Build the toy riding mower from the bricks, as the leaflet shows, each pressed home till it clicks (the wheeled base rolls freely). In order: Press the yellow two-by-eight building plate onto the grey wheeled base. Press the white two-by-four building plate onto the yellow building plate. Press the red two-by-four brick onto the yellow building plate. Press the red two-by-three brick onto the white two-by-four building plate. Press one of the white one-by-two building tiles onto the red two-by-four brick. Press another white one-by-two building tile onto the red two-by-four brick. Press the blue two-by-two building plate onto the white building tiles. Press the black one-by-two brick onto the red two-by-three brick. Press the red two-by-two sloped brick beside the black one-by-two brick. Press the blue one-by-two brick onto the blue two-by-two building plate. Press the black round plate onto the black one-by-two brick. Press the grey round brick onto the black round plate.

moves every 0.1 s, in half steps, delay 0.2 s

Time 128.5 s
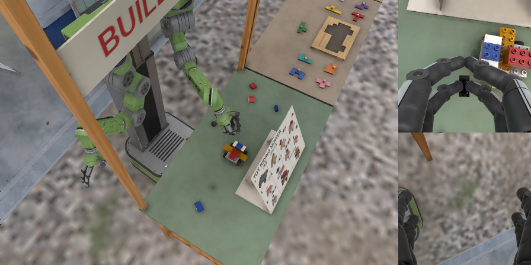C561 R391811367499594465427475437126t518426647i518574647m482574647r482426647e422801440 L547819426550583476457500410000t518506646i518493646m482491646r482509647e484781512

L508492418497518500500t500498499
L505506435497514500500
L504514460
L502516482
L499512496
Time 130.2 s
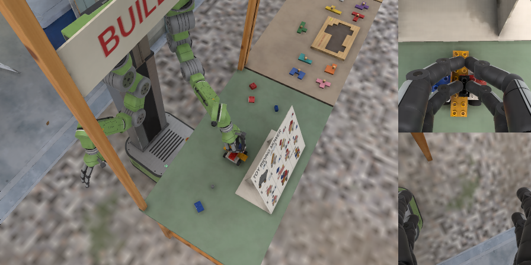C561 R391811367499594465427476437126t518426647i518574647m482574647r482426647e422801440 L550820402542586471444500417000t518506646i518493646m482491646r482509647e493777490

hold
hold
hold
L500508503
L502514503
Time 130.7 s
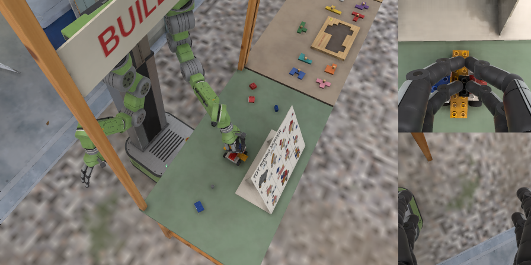C561 R391811367499594465427476437126t518426647i518574647m482574647r482426647e422801440 L550821402542586471444500417000t518506646i518493646m482491646r482509647e493778490

L501516504
L500514503
hold
hold
L501514504
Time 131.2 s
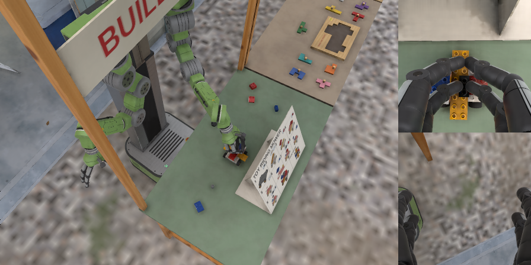C561 R391811367499594465427476437126t518426647i518574647m482574647r482426647e422801440 L550822402543586471444499417000t518506646i518493646m482490646r482509646e493778490

L501512504
L501508504
L501502504
hold
hold
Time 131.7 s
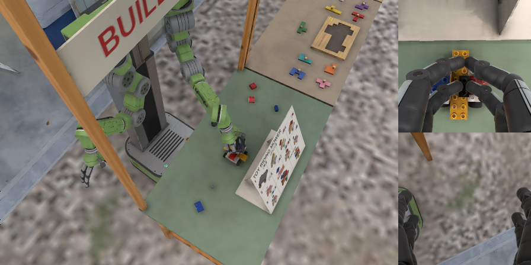C561 R391811367499594465427476437126t518426647i518574647m482574647r482426647e422801440 L550822402542586471444500417000t518506646i518493646m482490646r482509646e493778490

hold
L500498503t500499499i500502499m500505499r500496499
L500496503t500504500i500497500m500501500r500500499
Lt500509500i500491500m500496500r500504500
Lt500510500i500490500m500494500r500505500
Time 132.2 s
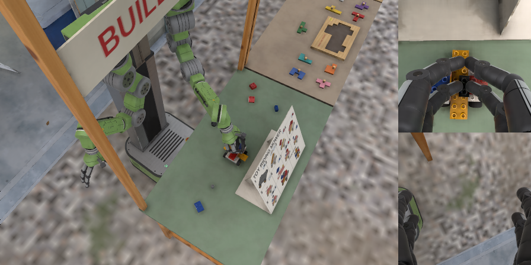C561 R391811367499594465427476437126t518426647i518574647m482574647r482426647e422801440 L550822402542586471444500417000t518507646i518493646m482491646r482509646e493778490

L500494503i500492501r500505501
L500490503t500502500i500497500
L500484503i500499500
L498478501
L498484501i500501500
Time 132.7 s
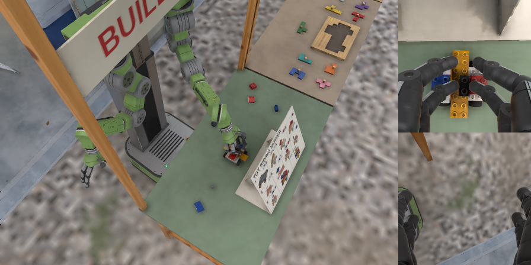C561 R391811367499594465427476437126t518426647i518574647m482574647r482426647e422801440 L550821402542586471444500417017t518517646i518484646m482485647r482514647e493778490

hold
L500498503t500499501
hold
L501498504500502500500t500503500i500496500m500496500r500505500
L503492510501502502500t500509500i500491500m500490500r500510500
L508484521502504503500t500509500i500491500
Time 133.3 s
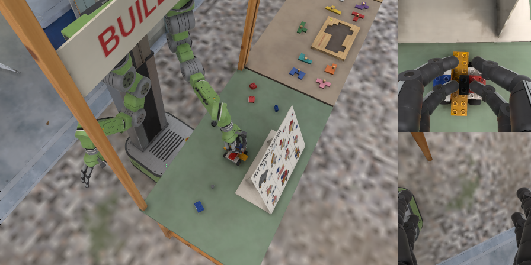C561 R391811367499594465427476437126t518426647i518574647m482574647r482426647e422801440 L550818402542586471444500417015t518516647i518485646m482485647r482515647e493777490

L515482541505512507500
L520486562507522510500r500503500
L528492581510528510500
L532498593511532512500
L534504599513534511500e508508536
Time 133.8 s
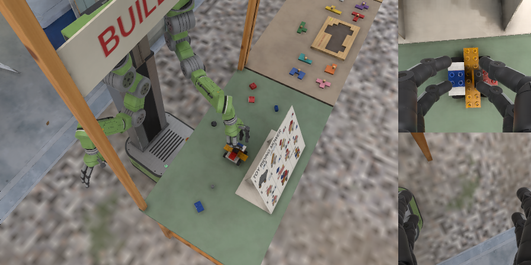C561 R391811367499594465427476437126t518426647i518574647m482574647r482426647e422801440 L553815410536589471437500423033t518525647i518476646m482475647r482524647e494776495

L534506599511536509500e509516530
L533508597510534507500e508510529
L531510598509534506500e506504525
L531512598508534504500
L531514598506534501500
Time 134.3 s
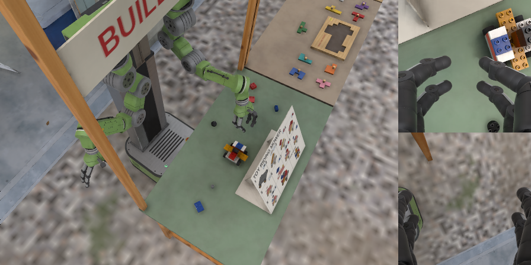C561 R391811367499594465427476437126t518426647i518574647m482574647r482426647e421801440 L561816435519594470416500446034t518525647i518475646m482475647r482525647e495778505

L529516599503534500500
L528520598501534502500
L529522595500532500500
L529524595497532500500
L527530596496532498500
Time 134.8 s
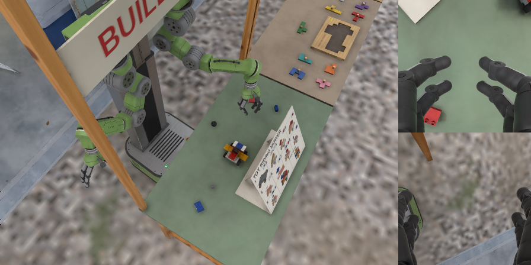C561 R391811367499594465427476437126t518426647i518574647m482574647r482426647e421801440 L569821461507595469403500475034t518525647i518475646m482475647r482525647e496779511

L525534590494530499500
L522538575494524499500
L515538556496518498500
L507534534499510498500
L503524515
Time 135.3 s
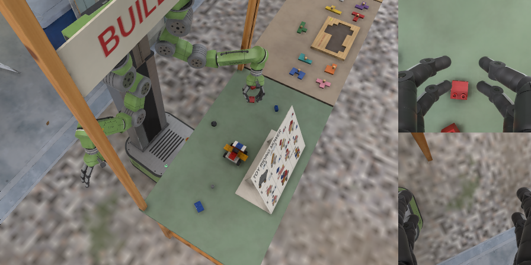C561 R391811367499594465427476437126t518426647i518574647m482574647r482426647e421801440 L576829485499593463400500503034t518525647i518475646m482475647r482525647e501781516

L502510506
hold
L498500501
hold
Lt500497500i500502500m500503500r500497500
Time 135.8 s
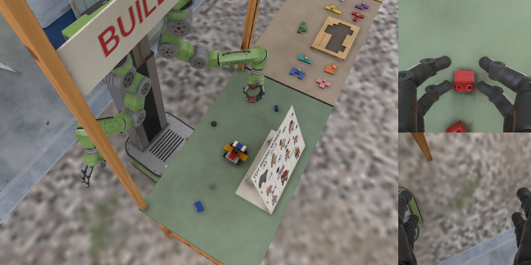C561 R391811367499594465427475437126t518426647i518574647m482574647r482426647e421801440 L577835490498593463400500507034t518525647i518475646m482475647r482525647e502783517

L499508498t500495500i500505500m500505500r500494500
L499518498t500495500m500505500
L499514498t500495500i500504500m500505500r500494500
L498504501t500495500i500504500m500505500r500494500
Lt500495500i500504500m500502500r500499500
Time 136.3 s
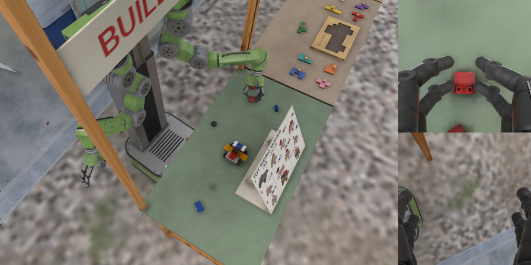C561 R391811367499594465427475437126t518426647i518574647m482574647r482426647e421801440 L577837489497593463400500507025t518520647i518479646m482479647r482520647e502784517

Lt500495500i500504500m500499500
Lt500495500i500505500m500499500
Lt500495500i500504500
Lt500495500i500505500
Lt500495500i500505500
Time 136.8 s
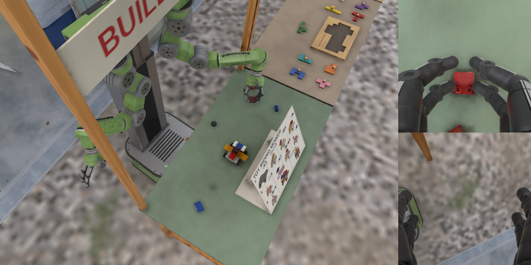C561 R391811367499594465427475437126t518426647i518574647m482574647r482426647e421801440 L577837489498593463400500507011t518512647i518485646m482480647r482519647e502784517

Lt500495500i500505500
Lt500496500i500505500
Li500505500
L500502500i500505500
L500500500t500496498i500505497m500506498r500493498
L498498501i500504497
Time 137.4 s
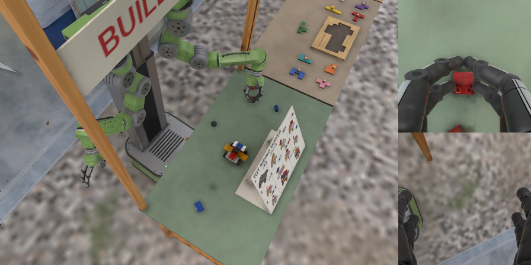C561 R391811367499594465427475437126t518426647i518574647m482574647r482426647e421801440 L577837489498593463400500507000t518506647i518492647m482480647r482519647e502784517

L498496501t500495498i500505497m500506498
Li500505498m500505499
L500496500
L498494501
L498488501
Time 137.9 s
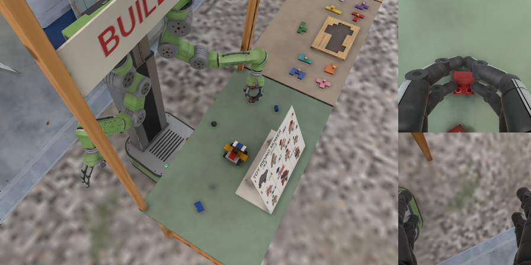C561 R391811367499594465427475437126t518426647i518574647m482574647r482426647e421801440 L577837489498593463400500507000t518504647i518492646m482482646r482517646e502784517

L498486501
L498480501
L500476500t500497498i500505498
L500480500
L498486501
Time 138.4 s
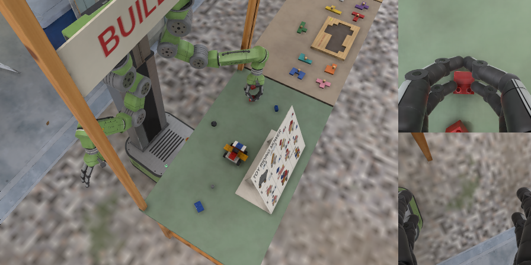C561 R391811367499594465427475437126t518426647i518574647m482574647r482426647e421801440 L577833489498593463400501507000t518504647i518492646m482482646r482517646e502783517

L498492501i500504498
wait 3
Lt500498499
L497498500
hold
hold
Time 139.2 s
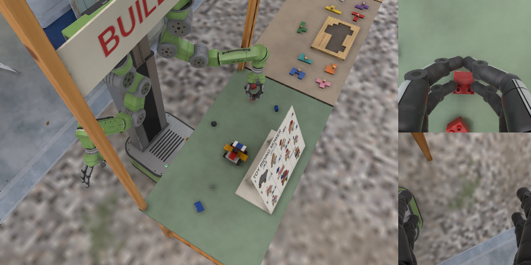C561 R391811367499594465427475437126t518426647i518574647m482574647r482426647e421801440 L577831489498593463400500507000t518504646i518492646m482482646r482517646e502782517

hold
L497488495
L493474487498502501500
L487464468500506500500
L480462448500508500500
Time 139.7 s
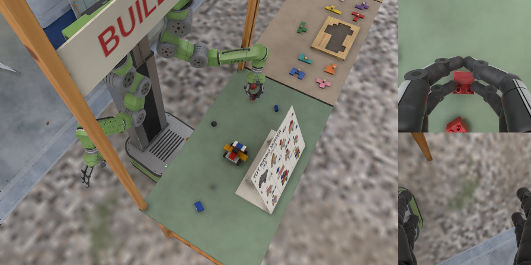C561 R391811367499594465427475437126t518426647i518574647m482574647r482426647e421801440 L577829488498593463400500507000t518505646i518492646m482482646r482517646e502781517

L472462427500512500500
L463464411498516501500
L460468403498516501500
L462472402500516500500
L463476401500516500500
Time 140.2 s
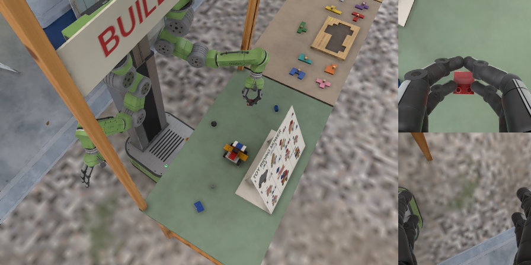C561 R391811367499594465427475437126t518426647i518574647m482574647r482426647e421801440 L570820470494593463402500518000t518505646i518492646m482482646r482517646e501777513

L461480400498518501500
L461482400498518501500
L462484399498516501500
L462486399497516500500
L459488399497518500500
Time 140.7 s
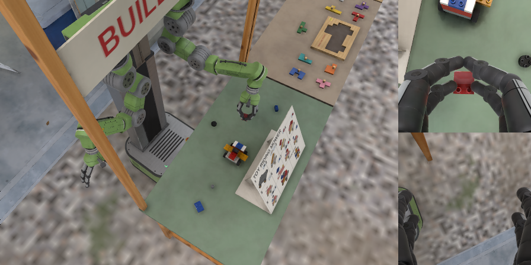C561 R391811367499594465427475437126t518426647i518574647m482574647r482426647e421801440 L559814443488593466406500533000t518505646i518492646m482482646r482517646e503773505

L461490400498518501500i500503499
L461494400498516501500
L461496400497516500500
L462500402497516500500
L468504414497514500500
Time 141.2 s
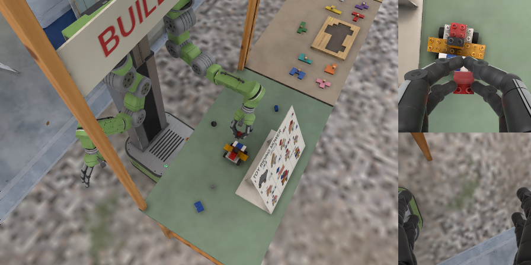C561 R391811367499594465427475437126t518426647i518574647m482574647r482426647e421801440 L549812416482593468412499547000t518505646i518492646m482482646r482517646e507769492

L473508431497512500500
L483512456
L491514477499502498500
L497510492
hold
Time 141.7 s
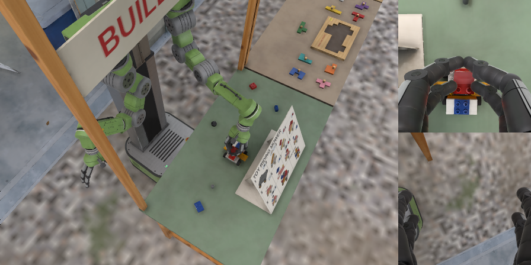C561 R391811367499594465427476437126t518426647i518574647m482574647r482426647e421801440 L542815397479593470417499556000t518505646i518492646m482482646r482517646e510766478

hold
hold
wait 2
L501498504
hold
hold
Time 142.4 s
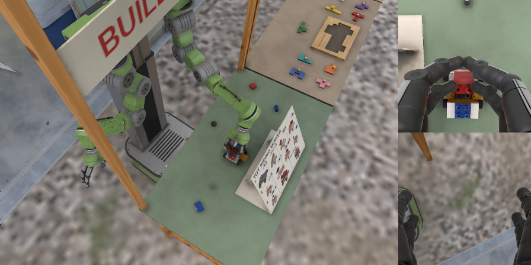C561 R391811367499594465427476437126t518426647i518574647m482574647r482426647e421801440 L542815396479593469417500556000t518505646i518492646m482482646r482517646e510767477

L500500503
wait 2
L500500500505500497500
L500502500510502493500
L499508498
L498516501
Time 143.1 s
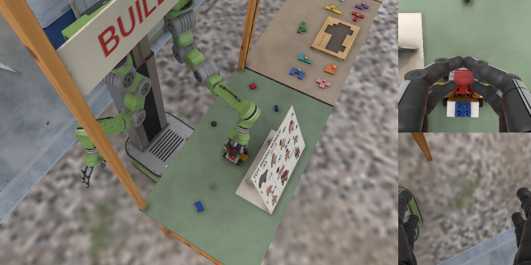C561 R391811367499594465427475437126t518426647i518574647m482574647r482426647e421801440 L542816396481594472417500556000t518505646i518492646m482482646r482517646e510767477

L501520504
L502520506
L502514506
L501510504
L500508503
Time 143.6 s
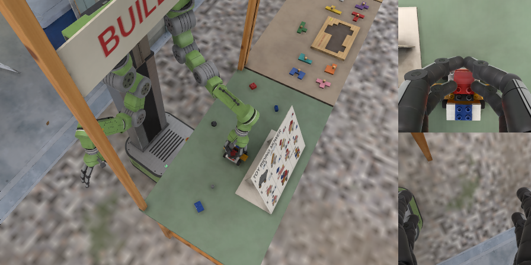C561 R391811367499594465427476437126t518426647i518574647m482574647r482426647e421801440 L542821396482595474418500557000t518505646i518492646m482482646r482517646e510768476

L498506501
hold
L500502503
hold
hold
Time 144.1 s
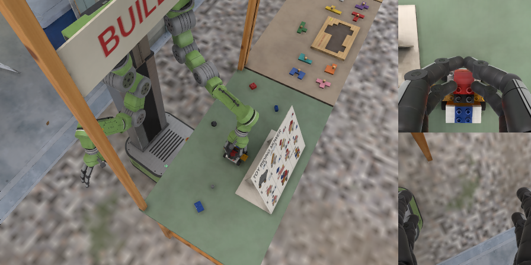C561 R391811367499594465427476437126t518426647i518574647m482574647r482426647e421801440 L542822396482595474418500557000t518505646i518492646m482482646r482517646e510769476

hold
hold
L500508503
L500516503
L500520503
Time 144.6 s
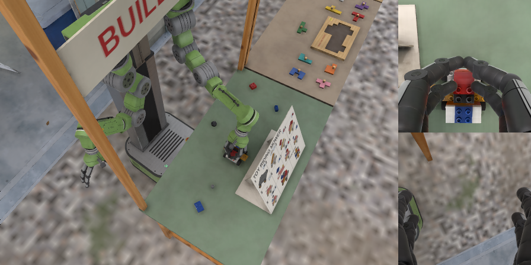C561 R391811367499594465427476437126t518426647i518574647m482574647r482426647e421801440 L542822396482595474418500557000t518505646i518492646m482483646r482517646e510769476

L500522503
L500524503
L500528503
hold
L499528506
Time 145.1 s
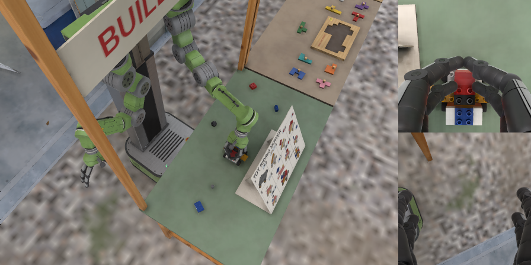C561 R391811367499594465427476437126t518426647i518574647m482574647r482426647e421801440 L542823396482595473418501557000t518505646i518492646m482483646r482518646e510769476

L499528506501500502500
L501526504
L501514504
L499502506
L500500503
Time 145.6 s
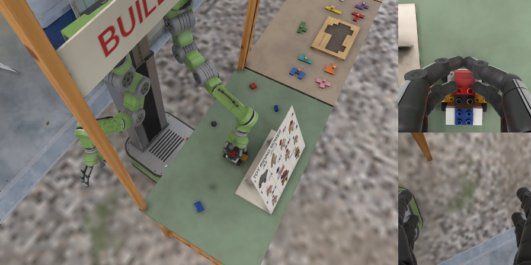C561 R390811367499594465427476437126t518426647i518574647m482574647r482426647e421801440 L542823396483595474418501557000t518505646i518492646m482483646r482518645e510769476

hold
hold
hold
hold
L500500503
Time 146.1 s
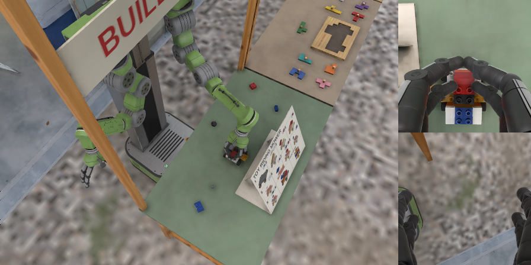C561 R391811367499594465427476437126t518426647i518574647m482574647r482426647e421801440 L542823396482595474418500557000t518505646i518492646m482483646r482517646e510769476

L500498503t500503499i500499499m500502499r500497499
Lt500513500i500490500m500498500r500502500
Lt500518500i500485500m500495500r500506500
Lt500515501i500486501m500494500
L498496501
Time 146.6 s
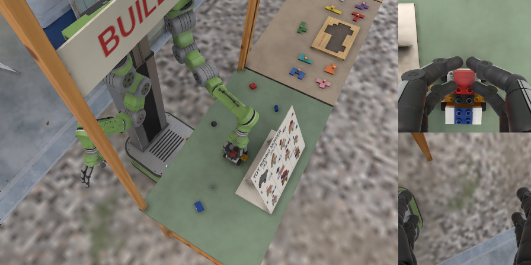C561 R391811367499594465427476437126t518426647i518574647m482574647r482426647e421801440 L542823396482595474418500557009t518512646i518487646m482482646r482517646e510769476

L498494501m500498500
L500492503i500499500
L500484503
L500480503t500499500i500501500
L500484503
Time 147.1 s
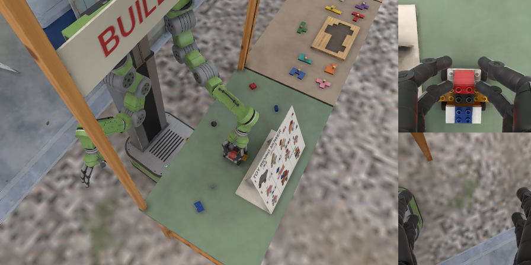C561 R391811367499594465427476437126t518426647i518574647m482574647r482426647e421801440 L542822396482595474418500557031t518524647i518476647m482477646r482523646e510768476

hold
hold
hold
L506492508500498500500t500495500i500505500m500504500r500495500
L514484520498496501500
L528484536497494502500t500495500i500505500m500504500
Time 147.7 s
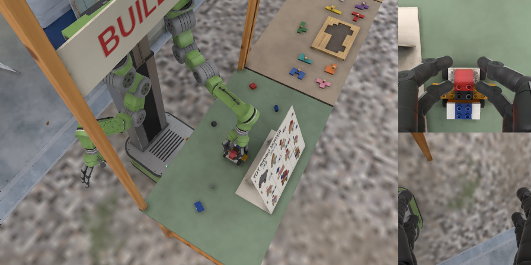C561 R391811367499594465427476437126t518426647i518574647m482574647r482426647e421801440 L542819396482595474418500557029t518523647i518477646m482477646r482523646e510767476

L542486551495490503500t500498500i500502500
L554490565493484505500t500494498i500508498m500508498r500492498
L564494575491482504500t500499500i500501500m500501500r500499500
L567500580491482504500t500501500m500501500
L567502580492480503500i500497501m500498501
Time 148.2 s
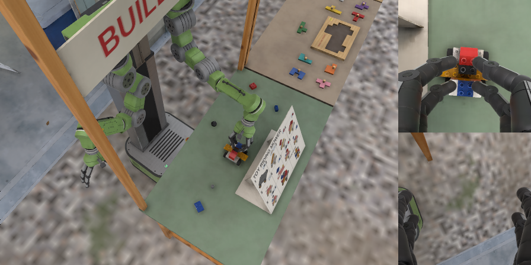C561 R391811367499594465427476437126t518426647i518574647m482574647r482426647e421801440 L551816406482593469413500549017t518516646i518484646m482483646r482517646e512767483

L567504580493480505500
L569504579492482503500
L567508580491482504500
L566510578490480503500
L566512578491480501500
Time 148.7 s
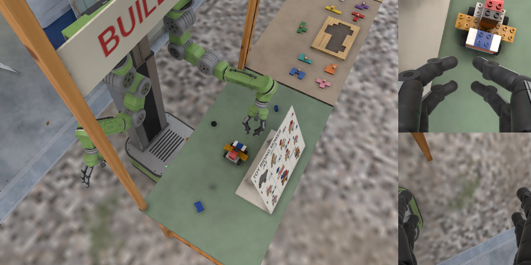C561 R391811367499594465427476437126t518426647i518574647m482574647r482426647e421801440 L570816427485590458406500534018t518517646i518483647m482483646r482517646e515770496

L564512579493482500500
L564514579491480501500
L566516578491480501500
L566520578491482501500
L565522577492482499500
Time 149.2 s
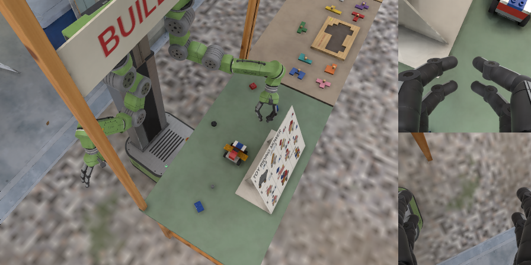C561 R391811367499594465427476437126t518426647i518574647m482574647r482426647e421801440 L588819448491585448401500516018t518517646i518483647m482483646r482517646e520771505

L562528576492480499500
L560530573492480499500
L549534561493484497500
L535536546496488498500
L520532528
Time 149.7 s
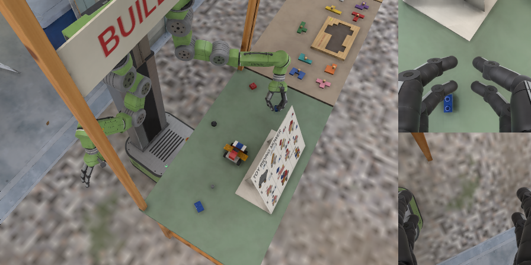C561 R391811367499594465427475437126t518426647i518574647m482574647r482426647e421801440 L605826468500580440400499499018t518517646i518483647m482483646r482517646e529773513

L508524511
L502512503
hold
L497498500499500498500
hold
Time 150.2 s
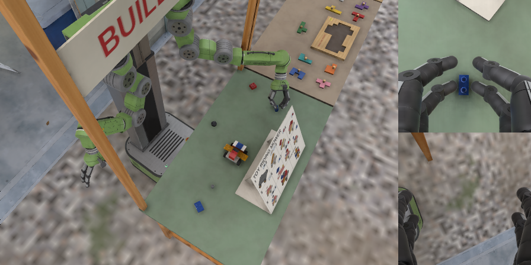C561 R391811367499594465427475437126t518426647i518574647m482574647r482426647e421801440 L611834475503579439400499494018t518517646i518483647m482483646r482517646e532774516

hold
hold
hold
L497498500
L496498498
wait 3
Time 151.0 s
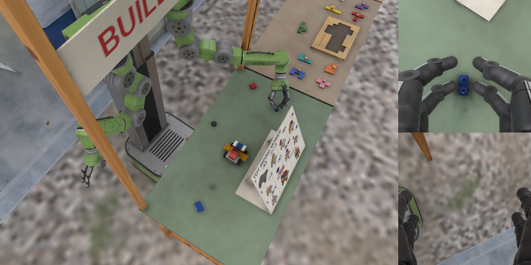C561 R391811367499594465427475437126t518426647i518574647m482574647r482426647e421801440 L611834475504579438400500494018t518517646i518483647m482483646r482517646e532775516

L500508500t500496500i500505500m500504500r500496500
L502516499500498500500
L500512500t500496500i500505500m500504500r500495500
Lt500496500i500505500m500505500r500495500
Lt500496500i500505500r500495500
